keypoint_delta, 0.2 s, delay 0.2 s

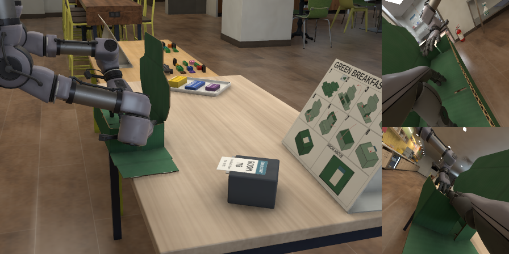R -166 532 1239, -8 88 47, 2 -47 88, 29, tips 55 104 74, 30 143 97, 5 153 102, -20 144 98, -44 122 85. L -243 530 1476, 2 100 -3, -53 3 85, 96, tips 15 13 122, 26 -106 124, 5 -106 125, -11 -40 66, -27 -37 60. Base. Camera 1345, 0 35 94, 100 -1 0

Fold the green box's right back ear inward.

R496509500501504495501500503t501500501i500500500r500500500l500498501 L494515500496497499490505512t500494502i500499500m500524503r500500500l500500500 B500500500
